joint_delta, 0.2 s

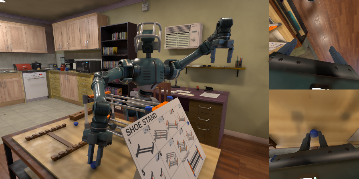R joints 84 46 -106 40 -90 61 -138, 609 -539 37, 22 -22 -95, 70 71 0, 27. L joints 129 30 -103 62 -63 112 -152, 510 229 419, -1 0 -100, 10 99 0, 110. Torso joints 383. Base. Camera 1161 -599 436, -90 38 -20, 39 92 0

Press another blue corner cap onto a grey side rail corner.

R532520497538488524513473 B500500500
